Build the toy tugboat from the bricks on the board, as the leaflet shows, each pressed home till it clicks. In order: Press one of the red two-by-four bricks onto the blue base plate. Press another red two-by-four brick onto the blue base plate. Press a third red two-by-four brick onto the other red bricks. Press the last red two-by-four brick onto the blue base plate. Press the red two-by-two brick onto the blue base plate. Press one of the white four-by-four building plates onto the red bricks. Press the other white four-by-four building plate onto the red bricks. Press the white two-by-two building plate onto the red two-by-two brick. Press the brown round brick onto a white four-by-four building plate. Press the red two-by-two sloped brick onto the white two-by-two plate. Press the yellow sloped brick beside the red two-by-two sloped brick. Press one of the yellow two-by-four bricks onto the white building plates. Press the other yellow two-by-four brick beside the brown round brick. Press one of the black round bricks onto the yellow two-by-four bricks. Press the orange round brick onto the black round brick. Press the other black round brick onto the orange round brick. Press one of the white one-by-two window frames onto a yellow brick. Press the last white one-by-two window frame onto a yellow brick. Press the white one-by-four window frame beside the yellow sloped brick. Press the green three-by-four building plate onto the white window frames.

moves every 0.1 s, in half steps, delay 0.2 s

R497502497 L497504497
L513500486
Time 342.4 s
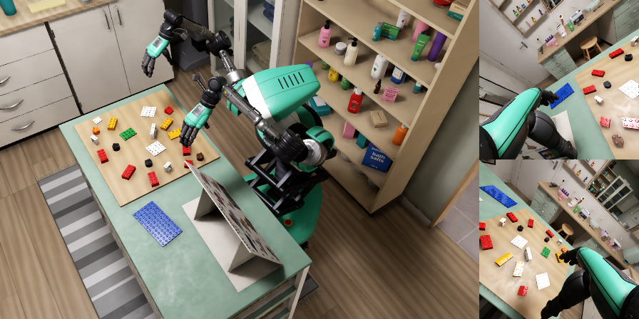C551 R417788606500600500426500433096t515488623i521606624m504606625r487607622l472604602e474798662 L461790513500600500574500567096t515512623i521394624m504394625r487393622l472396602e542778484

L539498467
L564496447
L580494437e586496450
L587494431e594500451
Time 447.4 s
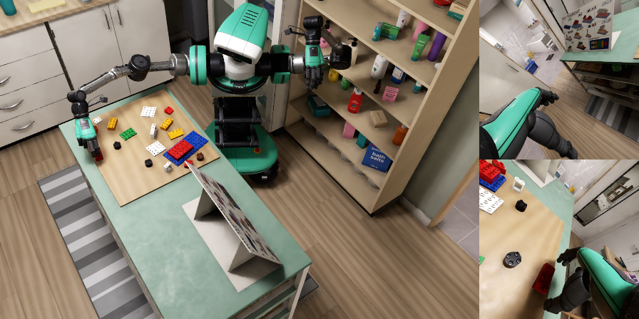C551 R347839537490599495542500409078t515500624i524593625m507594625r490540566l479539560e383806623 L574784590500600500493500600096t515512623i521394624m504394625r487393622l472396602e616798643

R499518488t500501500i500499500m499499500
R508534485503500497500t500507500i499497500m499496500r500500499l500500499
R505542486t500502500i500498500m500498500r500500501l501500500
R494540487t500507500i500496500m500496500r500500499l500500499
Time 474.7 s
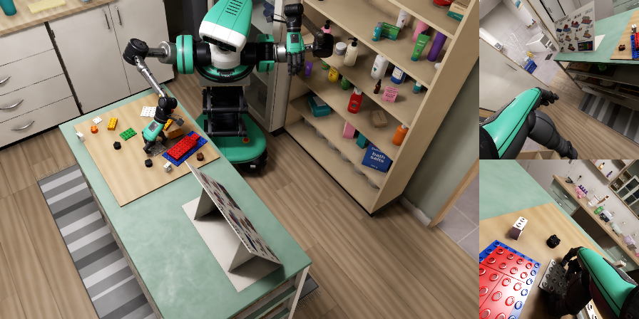C551 R412851547500600501429500430038t516511614i515583614m506543574r490540566l478539559e381792634 L557785612500600500492500600096t515512623i521394624m504394625r487393622l472396602e598798665

R499500496t500505501i501494499m501500497r500500497l501500498
R497504497t500506496i501493495
R499502496t500507495i501492495m500500497r500501497l500501498
R499496496t500509497
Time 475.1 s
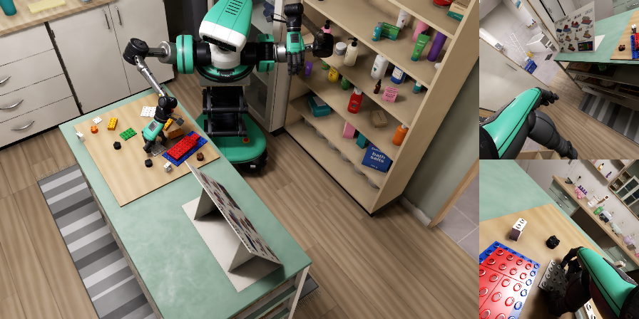C551 R412850547500600500429500430034t515513614i515581615m506543573r490540565l479539558e381792634 L557784612500600500492500600096t515512623i521394624m504394625r487393622l472396602e598798665

R499492496i501491498m500500498l500501498
R499492496t500509498i501490498m500500498r500500498
R499490496t500511498i501489498
R499492496m500501498l500500499
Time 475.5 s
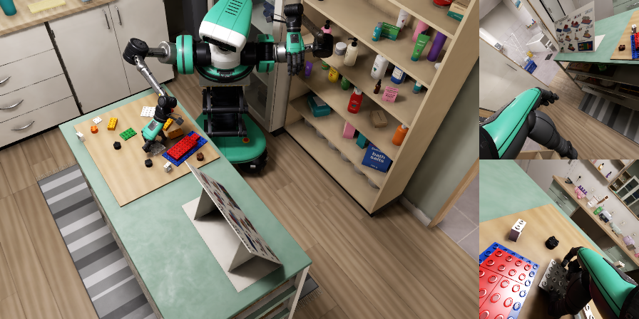C551 R412849546500600500429500430035t515513612i515582612m506543570r490541562l479540556e381792634 L556784612500600500492500600096t515512623i521394624m504394625r487393622l472396602e598798665

Rt501512498i502488498r500501498l500500499
Rt501513497i502487497m500500498l500500499
R499502496t501514498i502486497m500500498r500501498l500500498
Rt501515497
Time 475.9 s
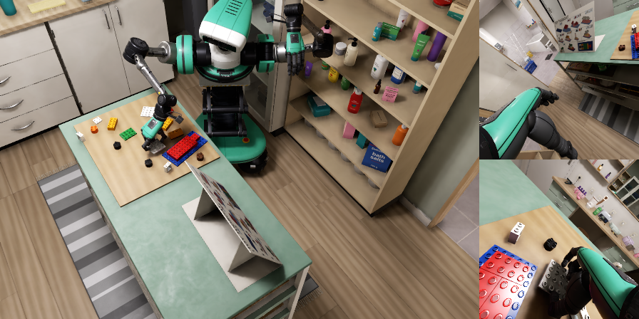C551 R412847546500600501429500430035t515512611i515581612m506544567r490541560l478540554e382791634 L556784612500600500492500600096t515512623i521394624m504394625r487393622l472396602e598798665

Ri502485496m500501498r500501498l500501499
R499500496t501516497i502484496l500501499
R499474498
R503444497t500517496i502483495m500500499r500500499l501500499
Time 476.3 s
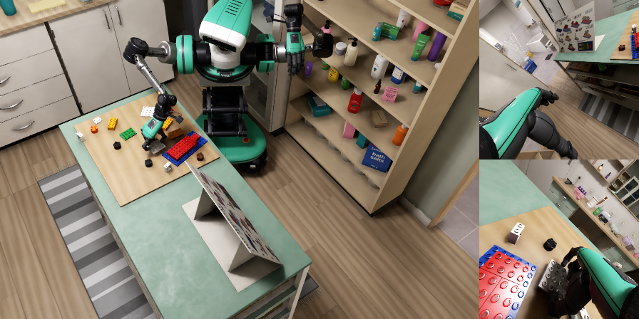C551 R412846546500600501429500430035t516513611i515581612m506544565r490542558l478541553e382791634 L556784612500600500492500600096t515512623i521394624m504394625r487393622l472396602e598798665

R517424493500498500500e523474502
R536426488500496500500e532482487
R570454477502492499500e549492468
R599486467499488498500e561502452
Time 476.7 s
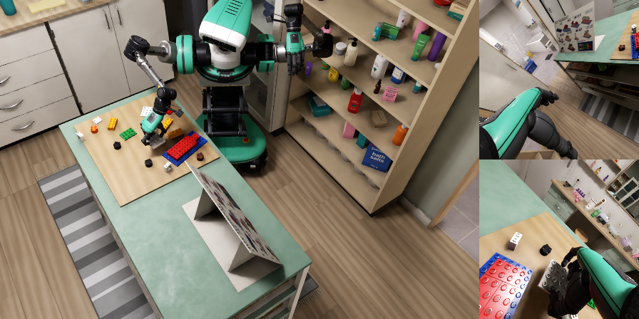C551 R413835546500600500429500430036t515513611i515581612m506545564r490543557l478541552e383789635 L556784612501600500492500600096t515512623i521394624m504394625r487393622l472396602e598798665

R593520470499488498500e556512454
R571540478499490498500e540516464
R538550486e521514480
R514548492e512506491
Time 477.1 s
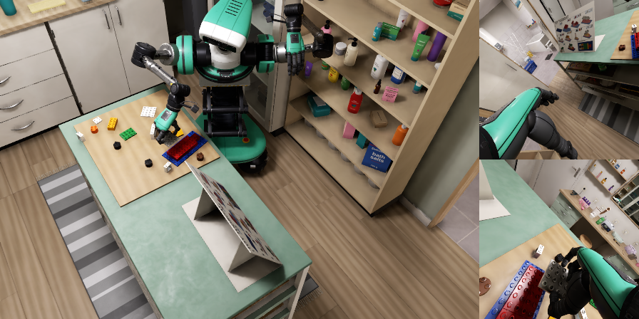C551 R431830541500600500434500425036t515513611i515581612m506545564r490543557l479541551e392792626 L557784612500600500492500600096t515512623i521394624m504394625r487393622l472396602e598798665

R503532497
R499514496
hold
hold
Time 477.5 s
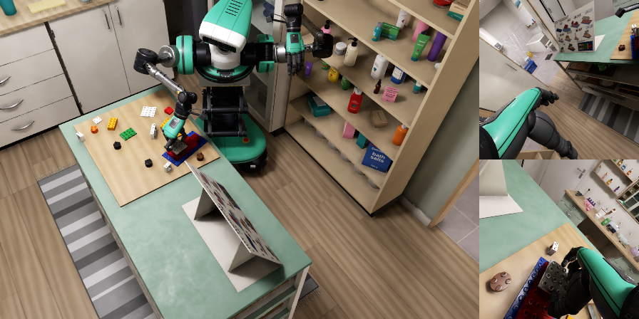C551 R436838539501600500436500423036t515513611i515581612m506545564r490543557l479541551e394796622 L556784612501600500492500600096t515512623i521394624m504394625r487393622l472396602e598798665

hold
hold
R496518495496496495500
R496528493493494489500
R494528493
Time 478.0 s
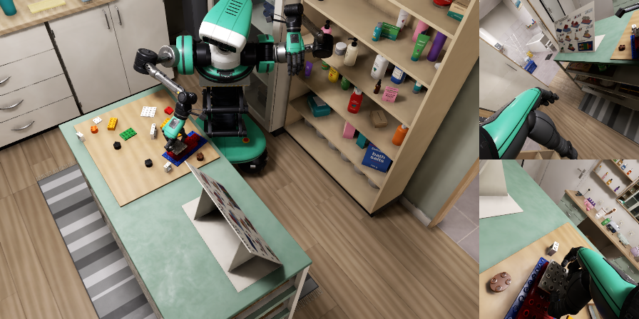C551 R436839539501600499436500423036t515513611i515581612m506545564r490543557l479541551e394796622 L556784612500600500492500600096t515512623i521394624m504394625r487393622l472396602e598798665

R496518495
R499514496499500498500
R499512496
R499510498
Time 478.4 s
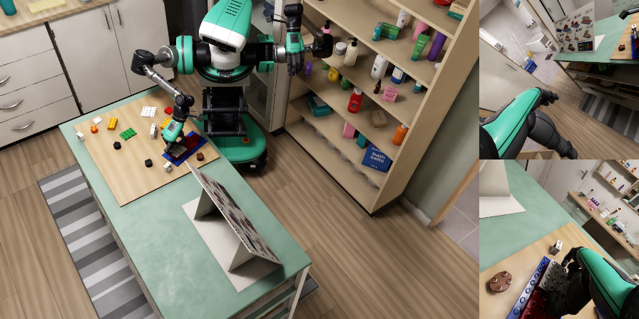C551 R436843538505600496438501421036t515513611i515581612m506545564r490543557l479541551e390798623 L556784612500600500492500600096t515512623i521394624m504394625r487393622l472396602e598798665

hold
R499510496
hold
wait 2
R499508498
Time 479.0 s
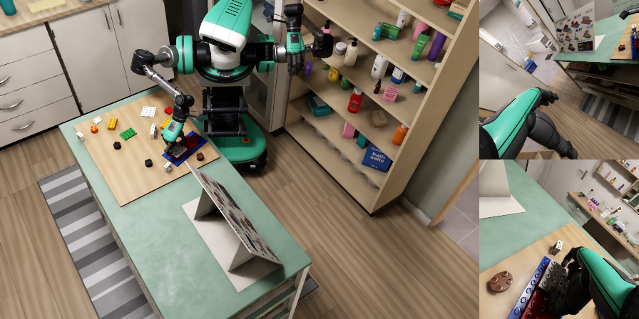C551 R436843538506600496438500422036t515513611i515582612m506545564r490543557l479541551e390798623 L556784612500600500492500600096t515512623i521394624m504394625r487393622l472396602e598798665

hold
R497508497
R495510497
hold
R497514497
R497520497
hold
R497520497t500516497i503483496m500500499r499501499l500501499
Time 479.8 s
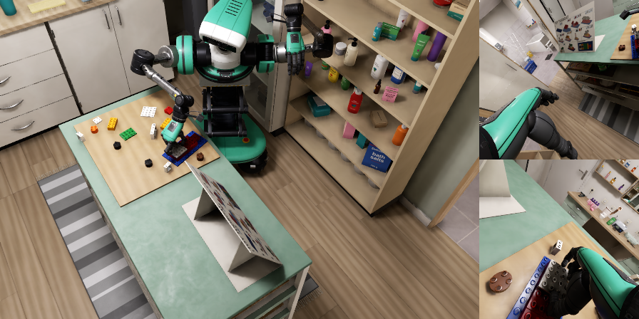C551 R436843539506600496438500421036t515512611i515582612m506545564r490543557l479541551e389798623 L557784612500600500492500600096t515512623i521394624m504394625r487393622l472396602e598798665

hold
Ri502484497
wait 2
R497512497t500508499i501492499
R497502497t501500500i501500500
R499494496t500499502i500501502
R499484496t500498503i500502503
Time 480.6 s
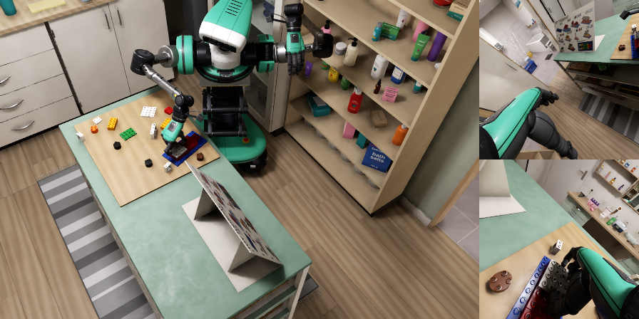C551 R436844539506600496438500421036t516512611i515582612m506545563r489543556l478542551e389799623 L557784612500600500492500600096t515512623i521394624m504394625r487393622l472396602e598798665

R499464496t500498504i500503505
R499456496i500502504m500499505r500498503l500498503
R499472496t499499502m500499506r500499503l500499503
R499492496t499499501m500500507r500498506l501498506
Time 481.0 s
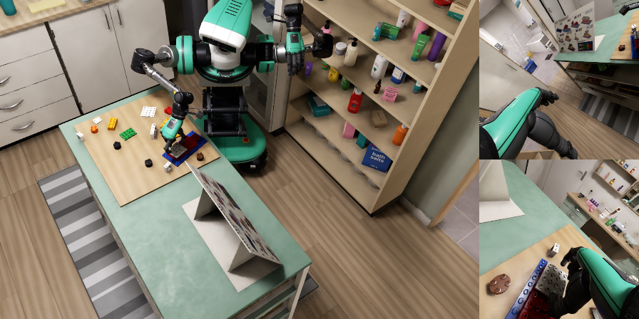C551 R436837538506600496438501422039t516510614i516585616m506545563r489543556l478542551e390797624 L556784612501600500492500600096t515512623i521394624m504394625r487393622l472396602e598798665

Rt499499501m500500506r500499503l501499503
Rm500500505r500500502l501498504
Rr500500502l500500501
Rt515506502i500509501m500500506
